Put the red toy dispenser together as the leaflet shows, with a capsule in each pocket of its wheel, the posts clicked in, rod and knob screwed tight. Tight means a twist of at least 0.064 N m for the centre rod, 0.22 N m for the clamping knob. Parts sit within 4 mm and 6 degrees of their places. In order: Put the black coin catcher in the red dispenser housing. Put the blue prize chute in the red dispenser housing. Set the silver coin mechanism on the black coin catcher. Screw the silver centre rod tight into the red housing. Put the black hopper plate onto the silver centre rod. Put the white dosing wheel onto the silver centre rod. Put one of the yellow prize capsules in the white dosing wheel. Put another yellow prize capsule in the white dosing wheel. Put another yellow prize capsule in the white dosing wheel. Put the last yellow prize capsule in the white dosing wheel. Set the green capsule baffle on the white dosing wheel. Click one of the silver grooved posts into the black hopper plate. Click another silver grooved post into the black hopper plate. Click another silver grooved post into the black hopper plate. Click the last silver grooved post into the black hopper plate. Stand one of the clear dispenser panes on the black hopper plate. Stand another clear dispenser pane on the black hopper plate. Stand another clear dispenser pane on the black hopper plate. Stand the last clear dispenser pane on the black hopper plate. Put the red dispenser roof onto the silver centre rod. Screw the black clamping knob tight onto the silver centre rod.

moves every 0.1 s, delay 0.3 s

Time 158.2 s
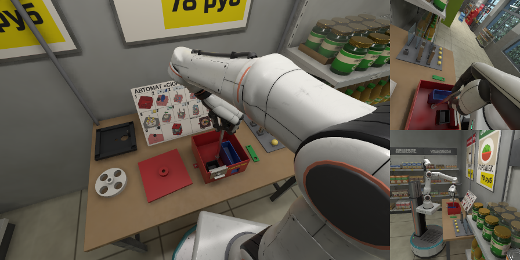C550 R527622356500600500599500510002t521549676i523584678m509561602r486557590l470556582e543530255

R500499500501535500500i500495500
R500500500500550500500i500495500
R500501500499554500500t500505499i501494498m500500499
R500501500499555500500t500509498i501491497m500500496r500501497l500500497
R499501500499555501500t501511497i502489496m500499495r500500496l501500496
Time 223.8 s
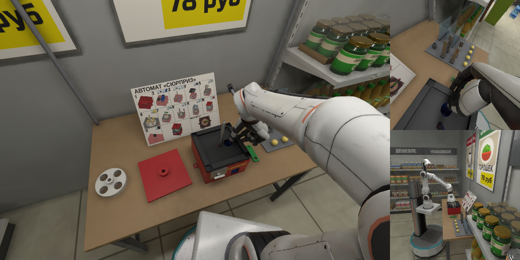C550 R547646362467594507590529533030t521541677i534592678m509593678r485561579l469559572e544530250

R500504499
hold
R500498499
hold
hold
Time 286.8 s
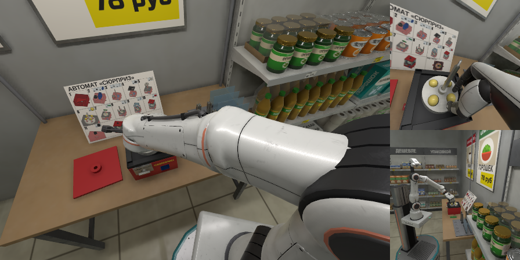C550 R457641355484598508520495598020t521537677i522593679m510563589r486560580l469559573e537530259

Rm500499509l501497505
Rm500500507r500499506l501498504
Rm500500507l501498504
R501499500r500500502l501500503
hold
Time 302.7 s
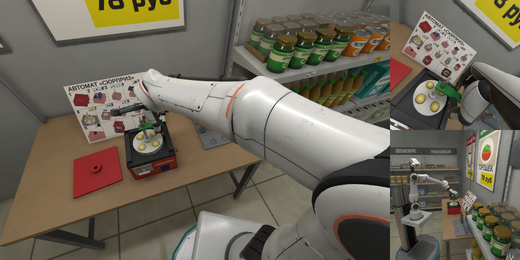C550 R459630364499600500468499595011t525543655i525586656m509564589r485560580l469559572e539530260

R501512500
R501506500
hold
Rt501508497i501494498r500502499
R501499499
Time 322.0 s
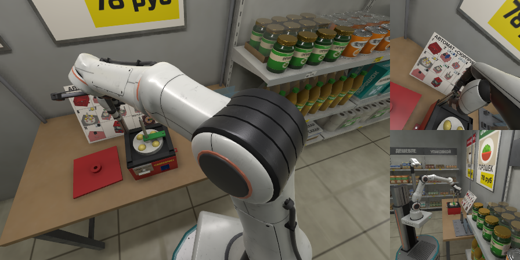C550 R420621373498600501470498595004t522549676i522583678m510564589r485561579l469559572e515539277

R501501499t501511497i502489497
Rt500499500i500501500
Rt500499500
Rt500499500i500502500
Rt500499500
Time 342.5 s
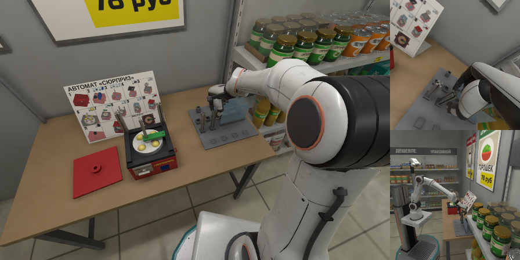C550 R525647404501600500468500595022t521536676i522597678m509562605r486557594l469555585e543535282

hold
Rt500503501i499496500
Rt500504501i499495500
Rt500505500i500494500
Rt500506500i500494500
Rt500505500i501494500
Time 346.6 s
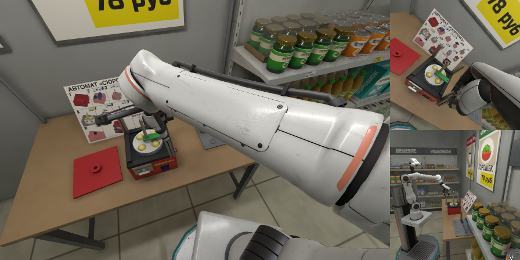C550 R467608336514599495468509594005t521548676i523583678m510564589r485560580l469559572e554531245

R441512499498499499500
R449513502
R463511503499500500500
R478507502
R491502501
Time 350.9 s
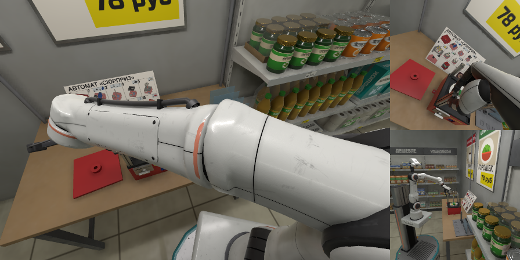C550 R434620332502600501470500595004t521548676i522582678m510564589r485560580l469559572e538530256

R501507499
R502508500
R502510500
R502512499
R501499500500500500500t503526491
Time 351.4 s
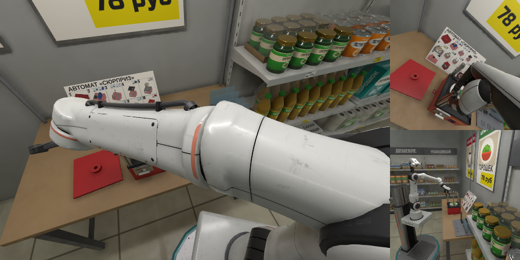C550 R433621332501600501470499595004t522548676i522582678m510564589r485560580l469559572e537530257

hold
R501501500
hold
hold
hold
R501499500
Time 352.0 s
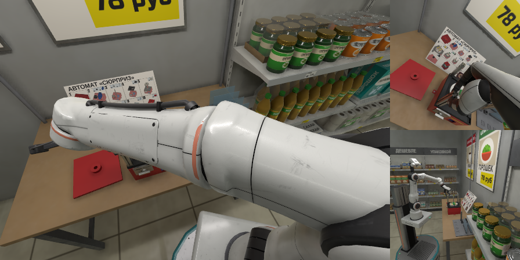C550 R433620332501600501470499595004t521548676i522582678m510564589r485560580l469559572e537530256

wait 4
R501500500t501514496i502487495
R501501500500501500500t500501500i500499500
Rt500499500i500501500
Rt500499500i500501500
Rt500499500i500502500r501500500l499500500
Rt500498500i499503500
Rt501491500i499511500m500498504r500500504l500498504
Rt501489500i499511500m500499505r500498505
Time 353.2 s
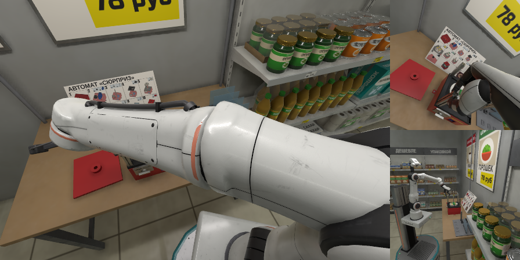C550 R433621332502600501471499596008t521545677i522585678m510564589r486560580l468559572e537530256

Rt500494500m499499510r500496506l502498507
R501496499m499500507r500498508l501500505
R502491499m500500504l500501504
R505484501500498500500m500500503r499501505l500500502
R510479503500495500500m500500503r500500503l501500502
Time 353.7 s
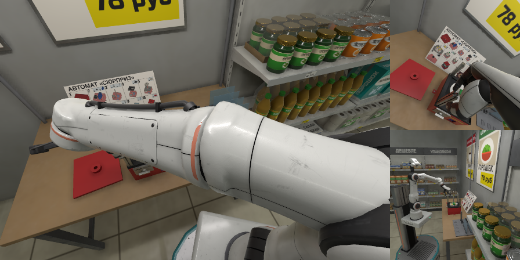C550 R434620332502600501471499596023t521536677i521597678m509562599r486557588l469557580e537530256

R522483506499490500500m500500503
R537492511499484500500m500500503l501499502
R542500515500481501500m500500503r500500501
R541504516500482501500
R537506515500484500500l500499501
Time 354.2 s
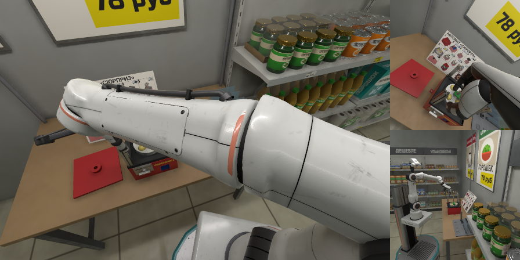C550 R443613335502600501456500590022t521536677i521597678m509562603r486557593l470557583e547530251

R533506515500485500500
R531507516500486500500
R529507517500486500500
R528507517500486500500
R528507519500486500500
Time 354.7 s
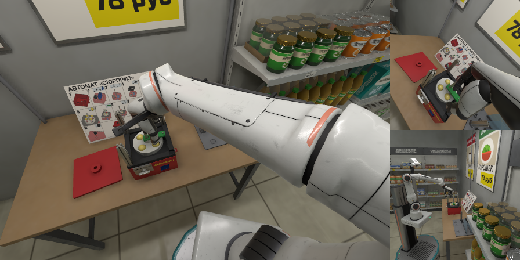C550 R462616344501600501431500572022t521536677i521597678m509562605r486557594l469555584e552531244

R529508521500485500500
R530509522500484500500
R532510525500483500500
R534511530500481499500
R536513535499479499500
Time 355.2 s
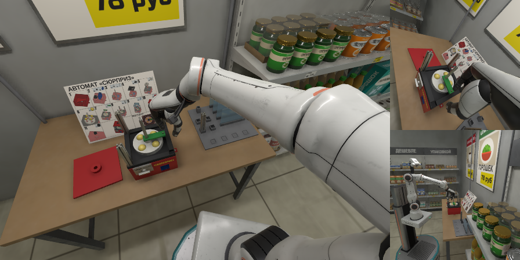C550 R477621355500600501413500549022t521536677i521597678m509562605r486557594l469555584e546530249

R538515541499476499500
R537515544499475500500
R534516545499476499500
R530516543500478499500
R525517542500478499500
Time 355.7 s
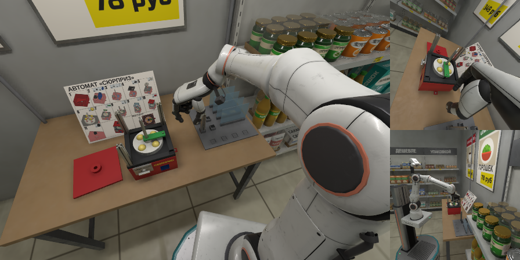C550 R497628375500600501400500510022t521536677i521597678m509562605r486557594l469555584e542534278

R522517539499480498500
R516520531499484498500
R510522521500489499500
R505523510501494499500
R502521502
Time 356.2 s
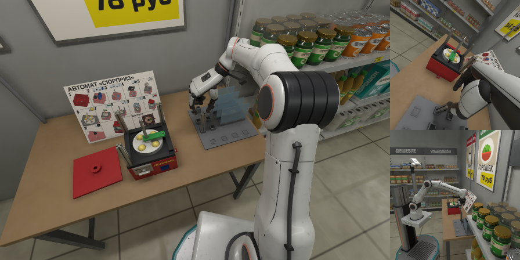C550 R509638396500600499404499472022t521536677i521597678m509562605r486557594l469555584e543551310

R500515498
R500509499
R500504499
hold
hold
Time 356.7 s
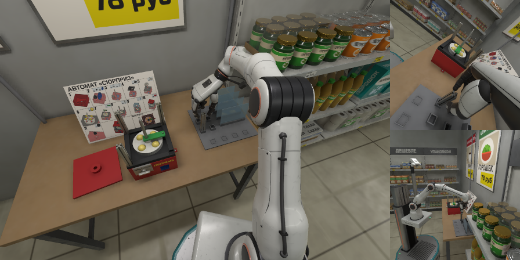C550 R510648399500600500406500467022t521536677i521597678m509562605r486557594l469555584e543556315

R501498499
Rt500502500i500497500
R501499499t500505500i500494500
Rt500505500i500494500
Rt500504500i500493500
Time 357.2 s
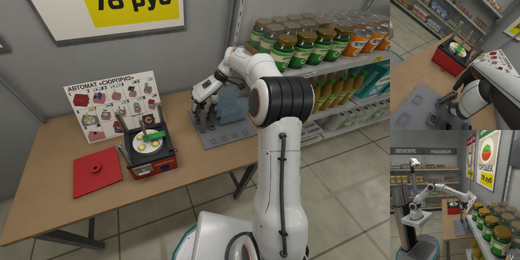C550 R510648399500600500406500467022t521536677i521597678m509562605r486557594l469555584e543556315

Rt500504500i501493500
Rt500504500i501493500
Rt500504500i501493500
Rt500504500i501493500
Rt500502500i500496499
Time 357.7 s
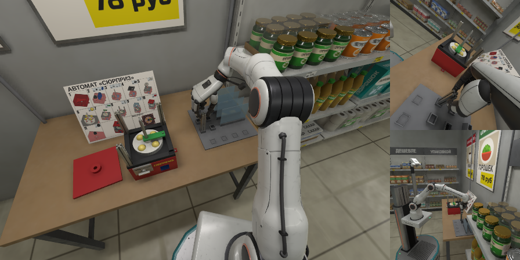C550 R511648399500600500406501467009t522544677i522586679m509562605r486557594l469555584e543556315

Rt500508498i501491497m500500498r500500497l501500498
Rt501515495i502486494m500500495r500500496l501501496
Rt502518494i503483494r500500496
Rt502519494i503482494m500500495r500500496l501501496
Rm500500496r500500496l501501497
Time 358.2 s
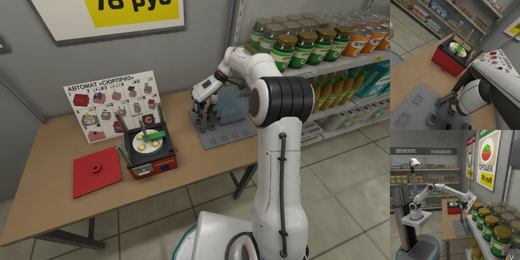C550 R511648399501600500406501467005t522546676i523581678m509562601r486557591l470556581e543556315

Rm500500496r500500496l501501497
Rm500500496r499501496l500501497
Rm500500496r499501496l500501497
Rm500500496r500501496l500501497
Rm500500496r500501497l500501497
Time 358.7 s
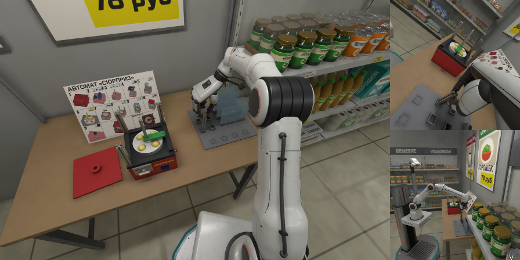C550 R510648399500600500406500467005t522546676i523581678m509562596r486557585l470558577e543556315

hold
R501498498m500501497r499502498
hold
hold
hold
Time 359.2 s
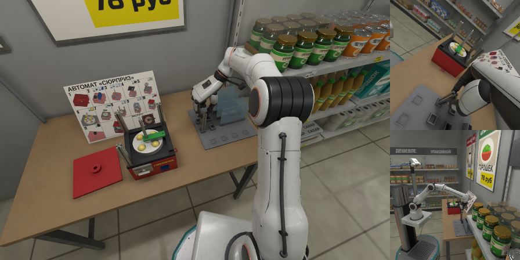C550 R510648399500600500406500467005t522546676i523581678m510563590r486559581l469559573e543556315

R501495499
R501491499
R499483497
R496476493499500500500
R489468483498500500500
R482466473497500501500
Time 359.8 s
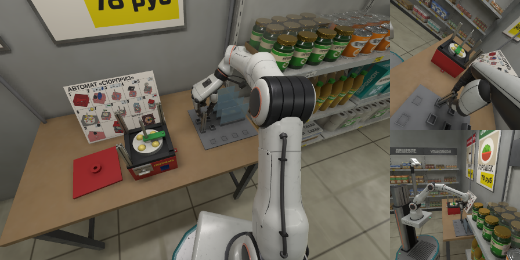C550 R510644399500600500406500467005t522546676i523581678m510564589r485560580l469559573e543555314

R476466464496500501500
R473468459495500501500
R470468456495499502500
R470470456495499502500
R470473455494500502500
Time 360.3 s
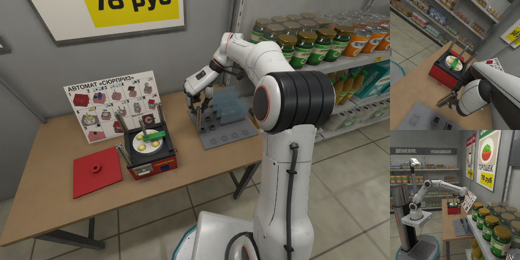C550 R500627383499600495406498467005t521546676i523581679m510564589r485560580l469559573e540545301

R469477454494500503500
R471486456495500503500
R473494460495500502500
R481502471496500502500
R490505483497500502500
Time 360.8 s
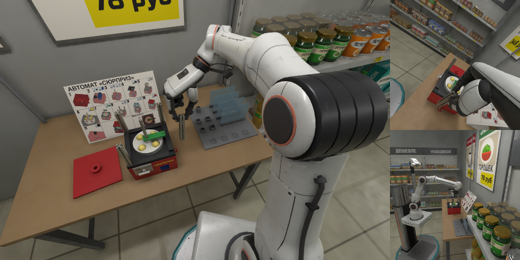C550 R483615359496599488406492467005t521546676i523581679m510564589r485560580l469559573e538536284

R496504492
hold
hold
hold
R501500500498500501500
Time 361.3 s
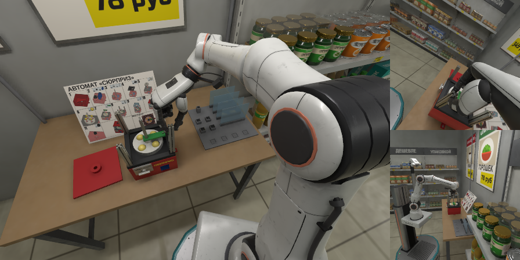C550 R477616350494598483406489467005t521546676i523581679m510564589r485560580l469559573e537534279

R502502500497501502500
R502504501497502503500
R502504501
R502502501
R502500502
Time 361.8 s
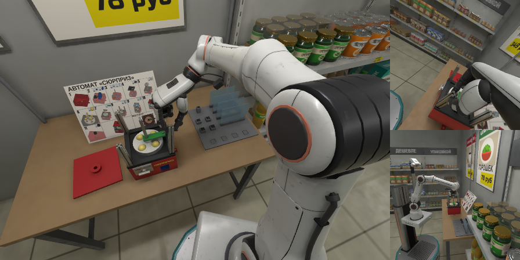C550 R477617351491598480406485469005t521546676i523581679m510564589r485560580l469559573e537535281

R502499501501500499500
R500500498503500498500
R498500494504500498500
R498499493504500498500
R499499493504500498500
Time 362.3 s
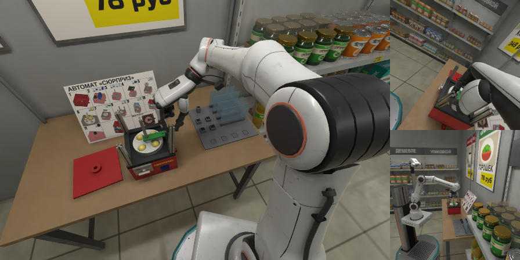C550 R477618352492598481406486469005t521546676i523581679m510564589r485560580l469559573e537535281

R499499493505500498500
R498500493505500498500
R498499493504500499500
R499499494504500499500
R499499494504500498500
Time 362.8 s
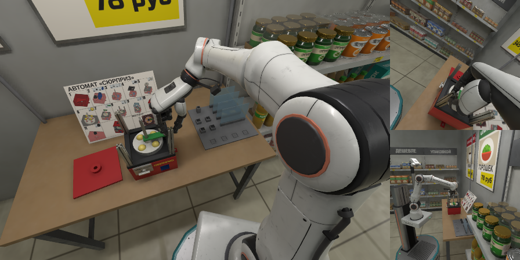C550 R476619349496599489405493468005t521546676i523581679m510564589r485560580l469559573e538533275

R498500493504500498500
R498500493504500499500
R499500495
R500499498501500500500
hold
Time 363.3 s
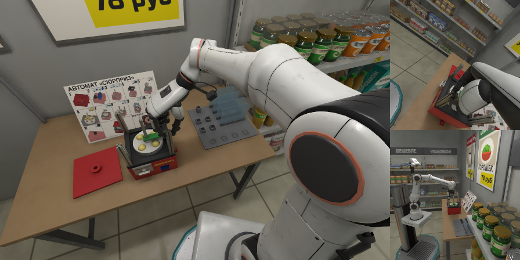C550 R474620346499600497405498468005t521546676i523581679m510564589r485560580l469559573e539532269

hold
Rt503521494i504479492r500501499
R501501499t504526491i505474489
R501504499t503527491i504473489
R501505499t503527491
R501505499
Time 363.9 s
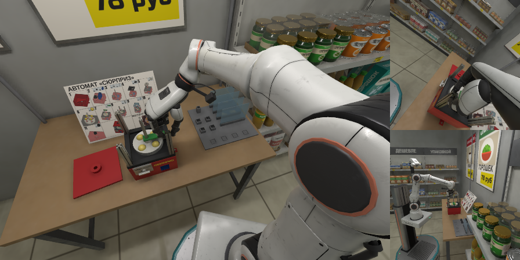C550 R474620346499600497405498468005t522547676i524581679m510564589r486560580l469559572e539531269

R502505499
R502507499500500499500
R502509499
R501511500
R501499500500500500500
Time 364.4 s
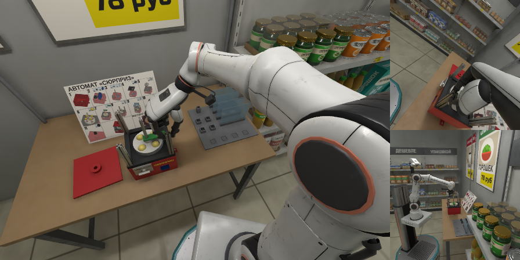C550 R474621346499600497405498468004t521547676i523581678m510563589r486561580l469559572e538532269

R501499499
hold
hold
hold
hold
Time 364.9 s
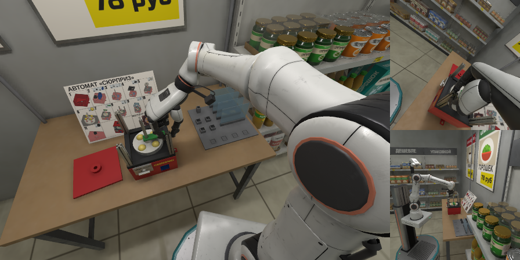C550 R474621346500600498405499468004t521547676i523581678m510563589r486560580l469559572e539532269

R501499499
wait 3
Rt503526491i505474489
R501500499t501513497i502487496
R501500499500501500500t500499500i499500500
Ri499501500
Rt500499500i500501500
Rt501499500i500502500
Rt501497500i500503500r501500500l499500500
Rt501491500i499512499m500500503r501497504l499500504
Rt500490500i499513499m500498510r500497509l500499505
Rt500495500m499499507r499500507l502497508
